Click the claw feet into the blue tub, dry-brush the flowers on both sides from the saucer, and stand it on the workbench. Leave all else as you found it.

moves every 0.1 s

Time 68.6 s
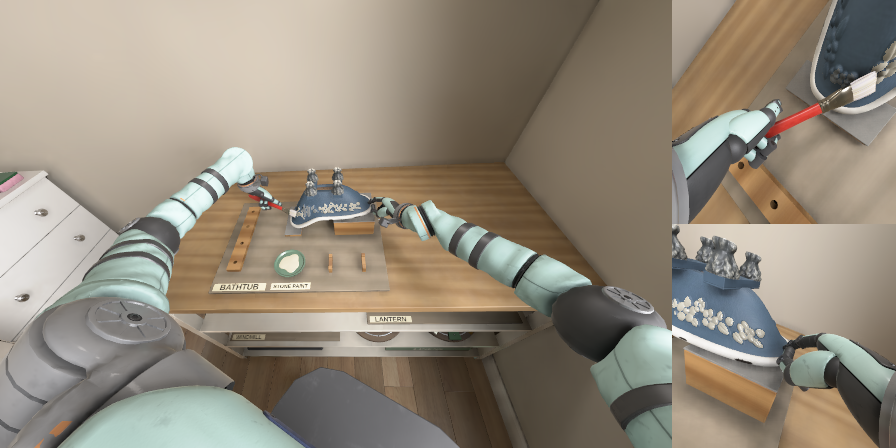C549 R519629361451585520505480598000t528565579i524592602m505534554e574578267 L431636375499583444483445418000t545416565i519460547m504461545e404582310 E527542

L502494523508519504500
L504494520508517503500
L504495515507513502500
L504497510505510502500
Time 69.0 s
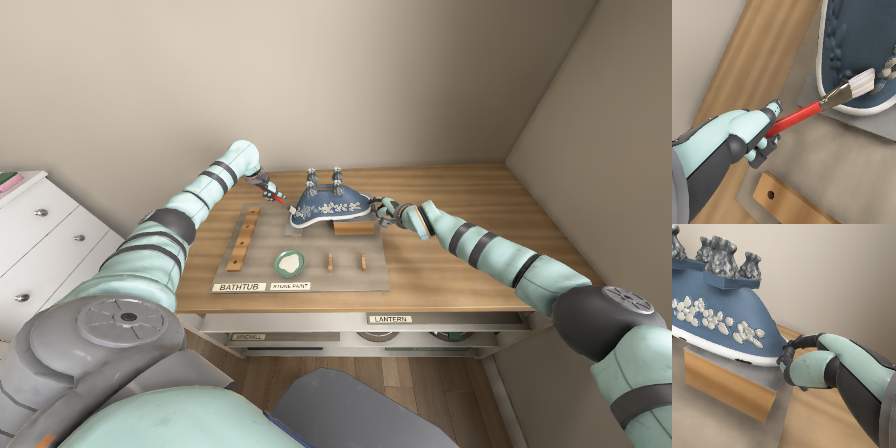C549 R519629361451585520505480598000t528565579i524592602m505534554e574578267 L432635384483588456465453419000t545416565i519460547m504461545e411581315 E527542

L503497508504508501500
L501496507504507501500
L495492507503506501500
L488488506502504500500
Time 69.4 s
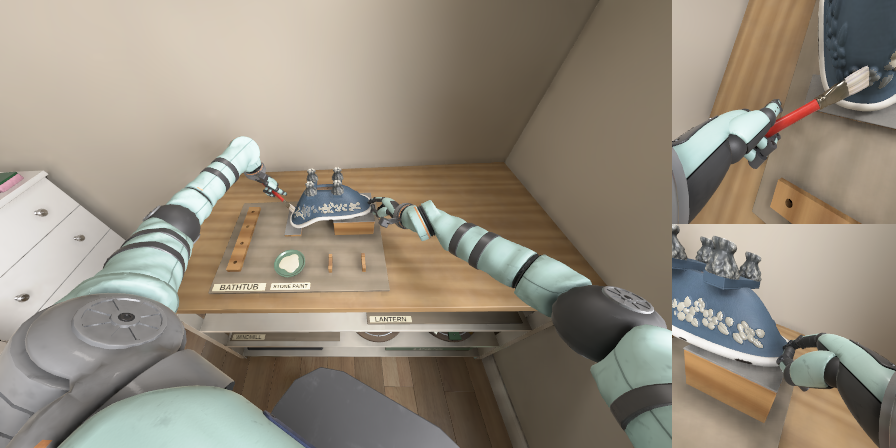C549 R519629361451585520505480598000t528565579i524592602m505534554e574578267 L431633389476590463456456422000t545416565i519460547m504462545e413581316 E527542

L485487504501502500500
L486488502
L492493500
L498496499
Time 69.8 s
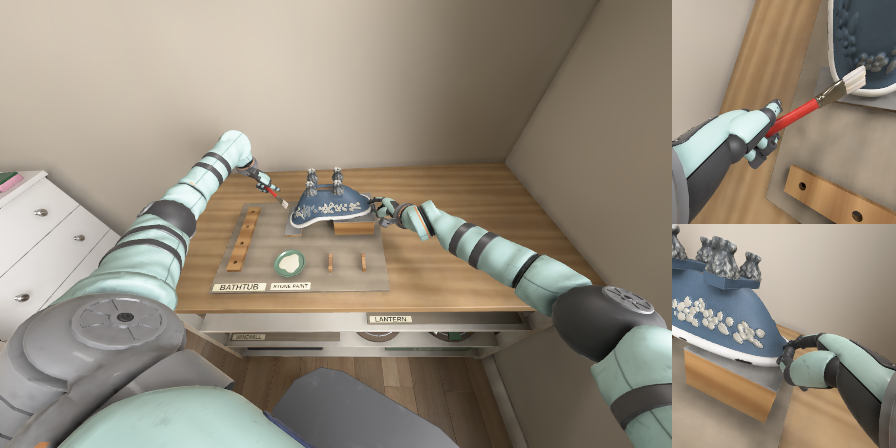C549 R519629361451585520505480598000t528565579i524592602m505534554e574578267 L426629390476590464455457422000t545416565i519460547m504462545e412578317 E527542

Ri499492502
hold
L500499497500499500500
L499501488497493499500
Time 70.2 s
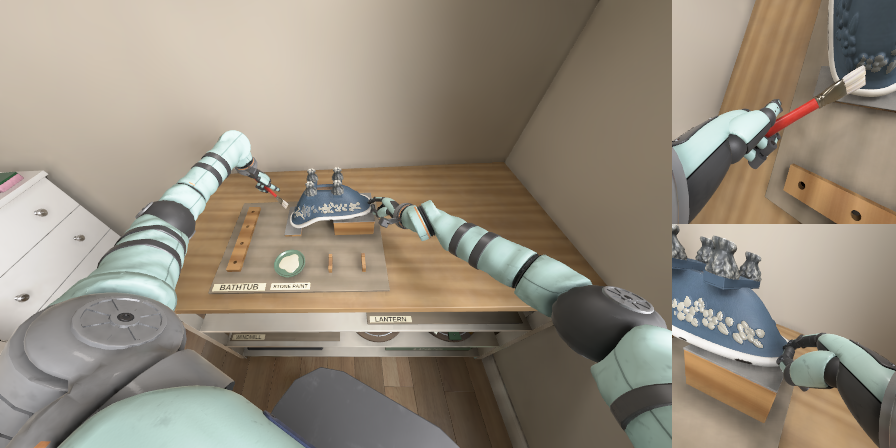C549 R519629361451585520505480598000t528565579i524592602m505534554e574578267 L426630389477590463456456421000t545416565i519460547m504462545e412578317 E527542

L498503477495486498500
L496505461491477497500
L498507449488469495500
L504506444487466494500
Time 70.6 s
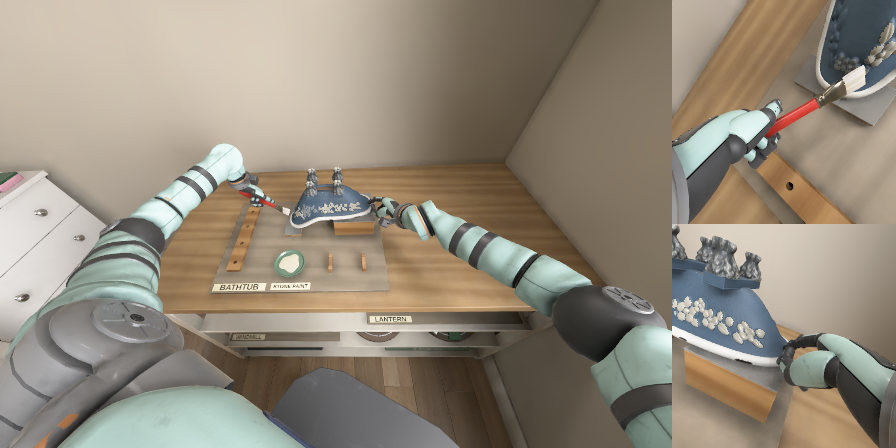C549 R519629361451585520505480598000t528565579i524592602m505534554e574578267 L426632374495585448480448417000t545416565i519460547m504462545e399580308 E527542

L511502445486465492500
Ri499492503 L521498448487464490500
L531495452488465490500
L541491457489468491500
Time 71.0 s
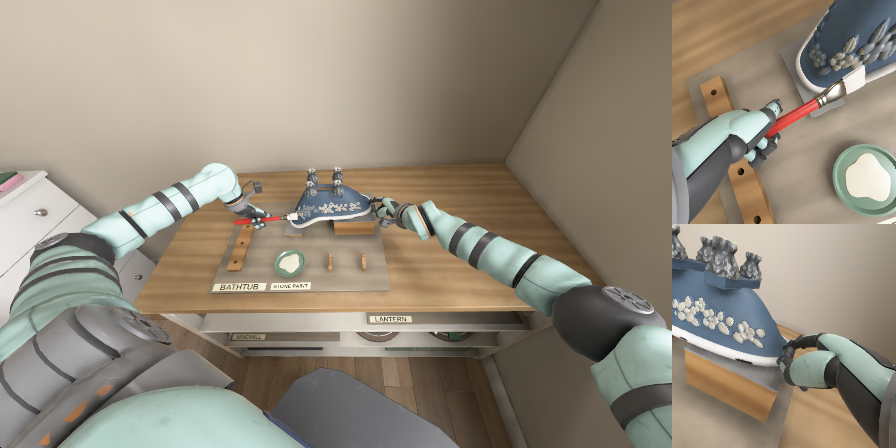C549 R519629361451585520505480598000t528565579i524593602m505534554e575578267 L436632352535573442515434426000t545416565i519460547m504462545e386575296 E527542

L549488463490470493500e492493492
L554486472491476496500e503498505
L555486480493482498500e513502516
L544489489495488500500
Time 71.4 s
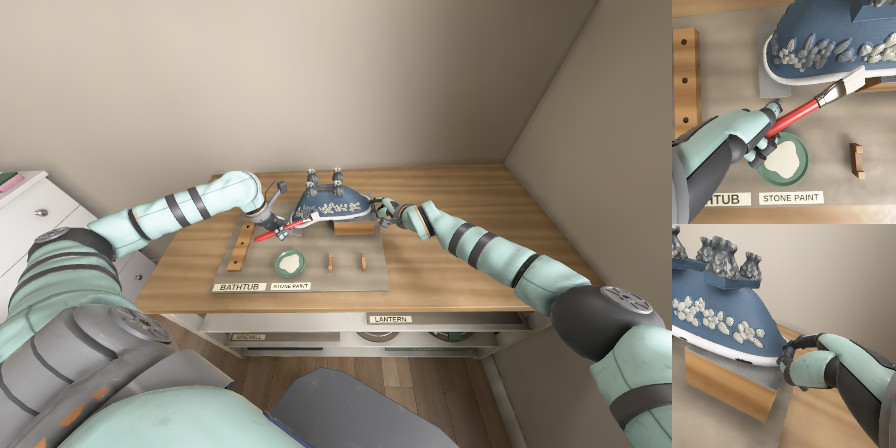C549 R519629361451585520505480598000t528565579i524592602m505534554e574579267 L459627339559564451535425444000t545416565i519460547m504462545e386573297 E527542

L530492495497493500500
L515495498
L505497499500499500500
hold
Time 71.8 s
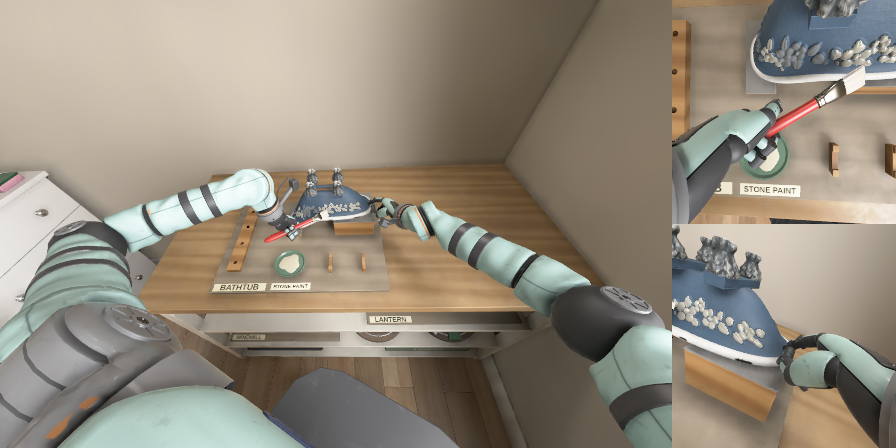C549 R519629361451585520505480598000t528565579i524592602m505534554e574579267 L467625338562563453539424448000t545416565i519460547m504462545e389574301 E527542

L500499499500500499500
hold
L500498499500500500500
hold
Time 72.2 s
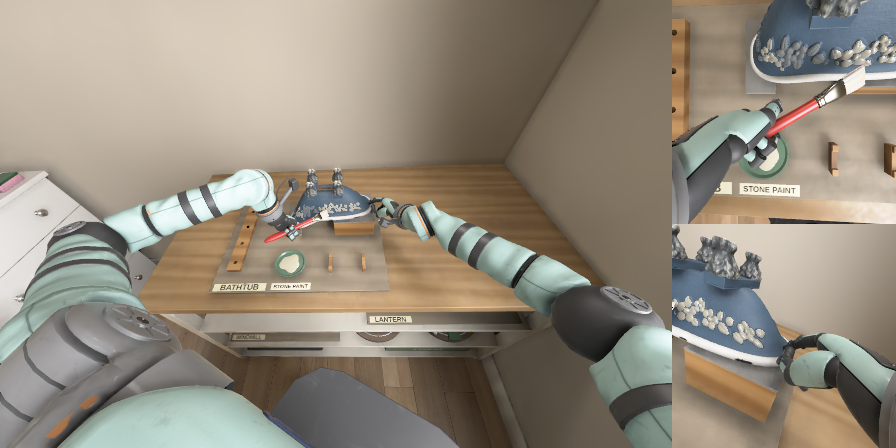C549 R519629361451585520505480598000t528565579i524592602m505534554e574579267 L467625338562563453539423449000t545416565i519460547m504462545e389574301 E527542

L500499500
L500501503
Ri499492502 L500504507
L499506511
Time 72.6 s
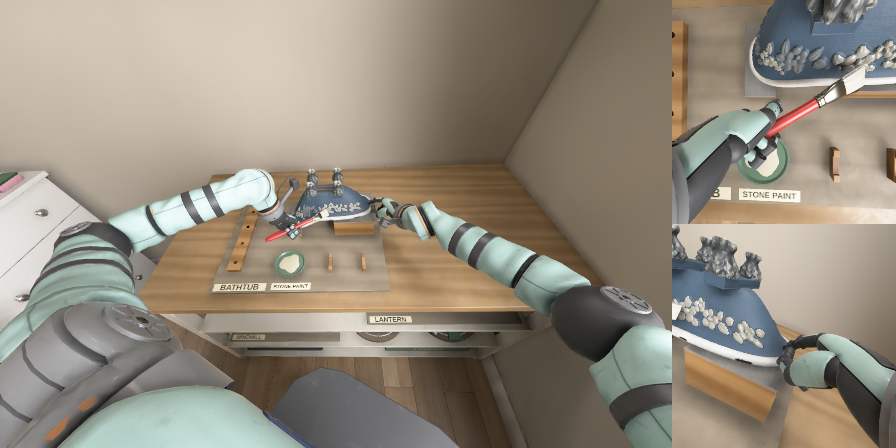C549 R519629361451585520505480598000t528565579i524592602m505534554e574579267 L467627340562563453539423449000t545416565i519460547m504462545e390575301 E527542

L498507513
L495506509501500499500
L492503505502501499500
L487501503502502500500
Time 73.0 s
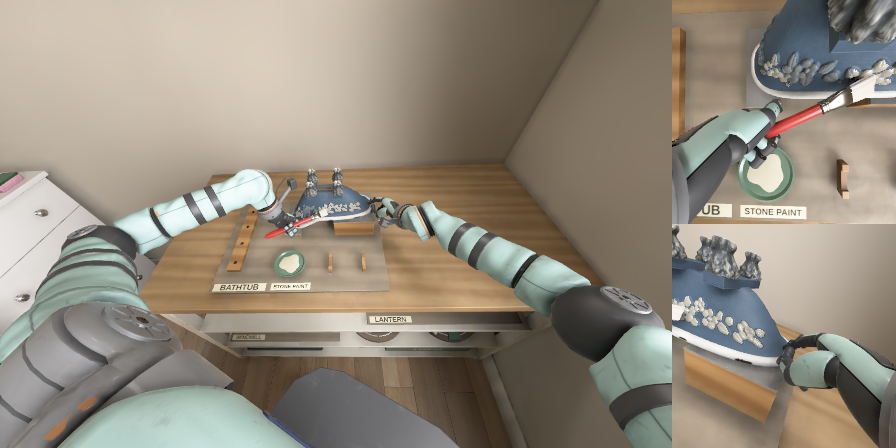C549 R519629361451585520505480598000t528565579i524592602m505534554e574579267 L464630344562563453537424447000t545416565i519460547m504462545e391577301 E527542

L482500504502503500500
L479501505502505499500e494502493
L477503505503506499500e495504492
L477505506503506499500
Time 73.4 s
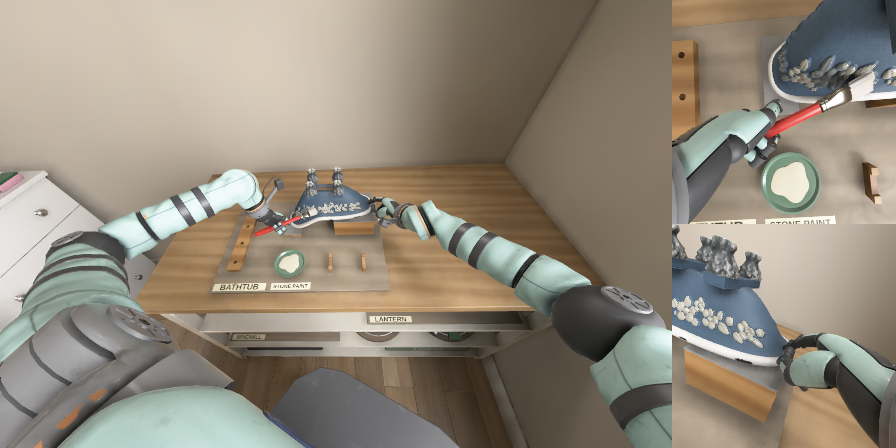C549 R519629361451585520505480598000t528565579i524592602m505534554e574579267 L454631347559564450532425441000t545416565i519460547m504462545e388577298 E527542

L477507507503507500500
L478510508503509501500
L480510510503510501500
L481508512503511502500
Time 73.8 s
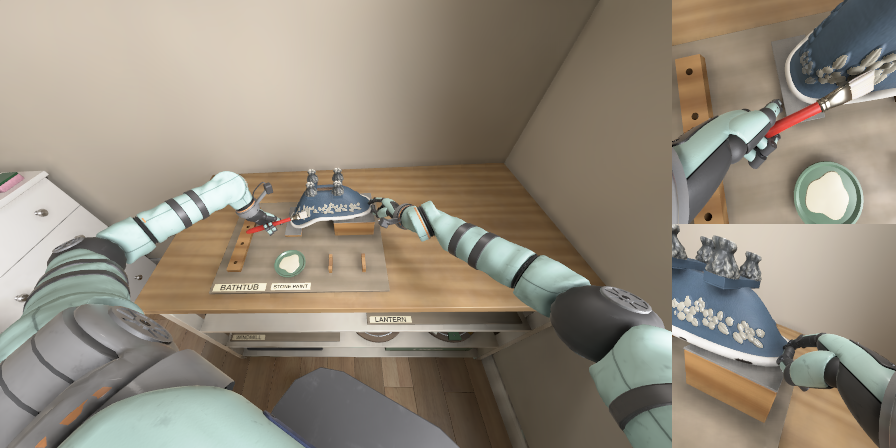C549 R519629362451585520505480598000t528565579i524592602m505534554e574579267 L445636351551566445523428435000t545416565i519460547m504462545e388579296 E527542

L481506514504513504500
L483504517504515505500
L485503519505516506500
L487501520505517506500
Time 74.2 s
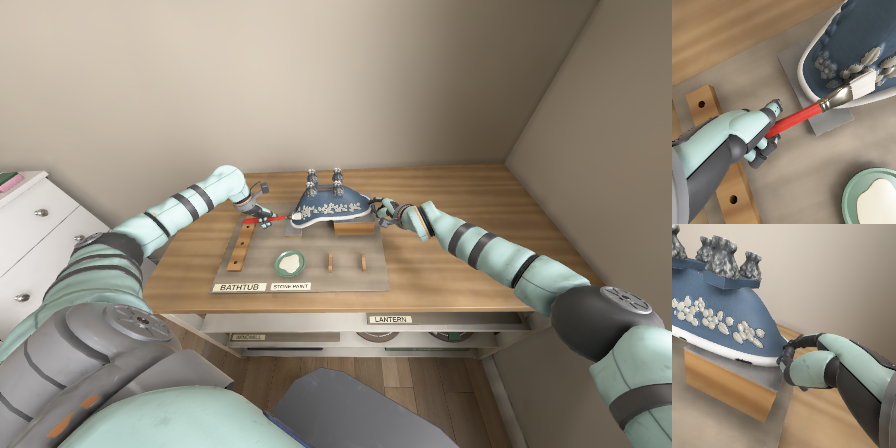C549 R519629361451585520505480598000t528565579i524592602m505534554e574579267 L437638359533573440511434426000t545416565i519460547m504461545e392581301 E527542

Ri499492503 L488499521506518506500
L491498522507518506500
L493496523507519506500
L495495524507519506500
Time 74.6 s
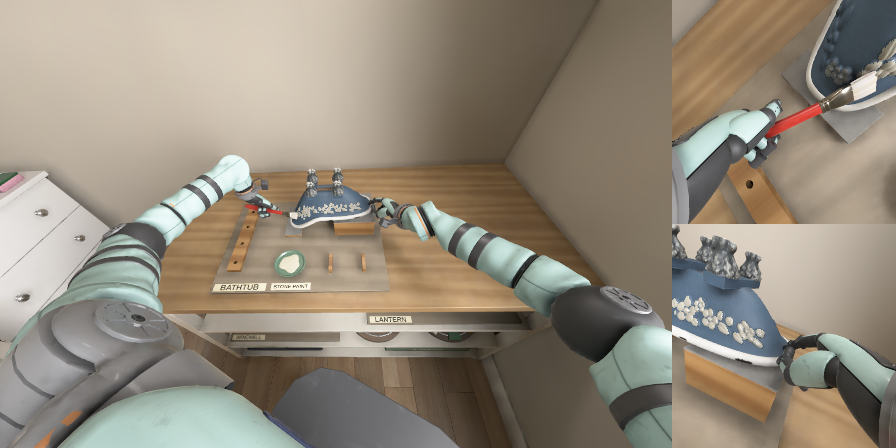C549 R519629361451585520505480598000t528565579i524592602m505534554e574579267 L432638370509580441494441419000t545416565i519460547m504461545e399582307 E527542

L498494524508519505500
L501493524508520505500
L502493524509520504500
L504494522509519503500
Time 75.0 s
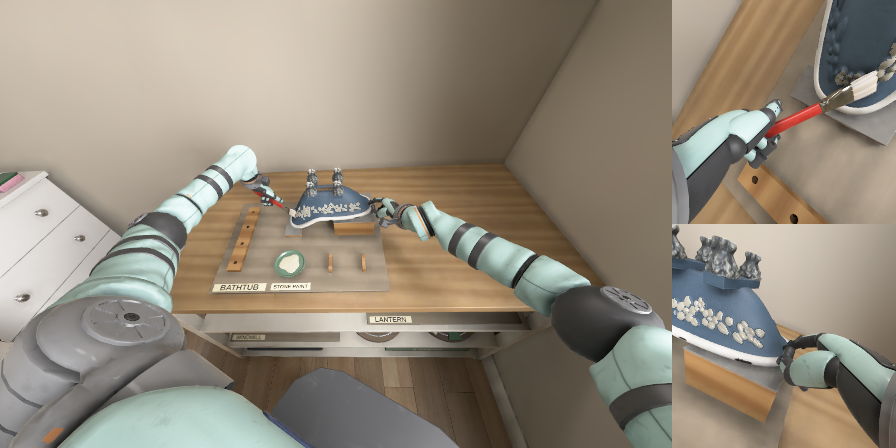C549 R519629361451585520505480598000t528565579i524592602m505534554e574579267 L431636381488587452472450418000t545416565i519460547m504461545e407582313 E527542

L505494520508517503500
L504495516506514502500
L502495511505510501500
L494491507504506501500
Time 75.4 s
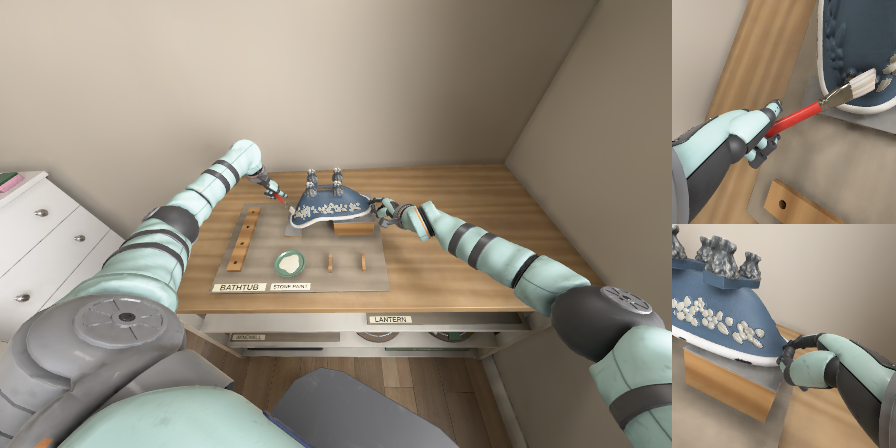C549 R519629361451585520505480598000t528565579i524592602m505534554e574579267 L432635388478590462458456420000t545416565i519460547m504461545e413581316 E527542

L486487506502503501500
L484487504
L487489501
L493493500
